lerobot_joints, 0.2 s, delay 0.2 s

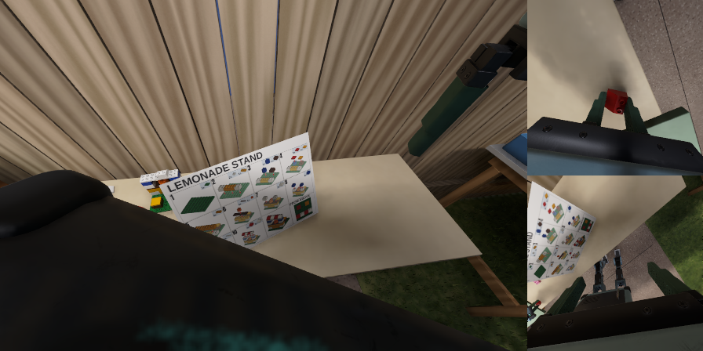R joints 128 33 -64 113 -58 116 -89, 337 -141 1252, 0 0 -100, 0 -100 0, 110. L joints 83 131 -127 110 -91 31 -132, -19 618 804, 0 0 -100, -97 25 0, 31. Torso joints 466. Base. Head 20 52. Camera 145 26 1377, 58 21 -79, 34 -94 0
{"right_j1.pos": 127.9, "right_j2.pos": 33.3, "right_j3.pos": -63.6, "right_j4.pos": 112.5, "right_j5.pos": -58.1, "right_j6.pos": 115.6, "right_j7.pos": -89.5, "right_grip.pos": 100, "left_j1.pos": 83.2, "left_j2.pos": 131.1, "left_j3.pos": -127.4, "left_j4.pos": 109.8, "left_j5.pos": -90.8, "left_j6.pos": 31.2, "left_j7.pos": -131.6, "left_grip.pos": 28, "t1.pos": 466.0, "forward.pos": 0.0, "left.pos": 0.0, "turn_left.pos": 0.0, "pan.pos": 20.1, "tilt.pos": 51.9}

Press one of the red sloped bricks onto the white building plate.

{"right_j1.pos": 127.9, "right_j2.pos": 33.3, "right_j3.pos": -63.6, "right_j4.pos": 112.6, "right_j5.pos": -58.1, "right_j6.pos": 115.6, "right_j7.pos": -89.4, "right_grip.pos": 100, "left_j1.pos": 79.9, "left_j2.pos": 128.3, "left_j3.pos": -114.6, "left_j4.pos": 117.6, "left_j5.pos": -95.8, "left_j6.pos": 40.0, "left_j7.pos": -107.7, "left_grip.pos": 0, "t1.pos": 465.9, "forward.pos": 0.0, "left.pos": 0.0, "turn_left.pos": 0.0, "pan.pos": 20.1, "tilt.pos": 51.9}
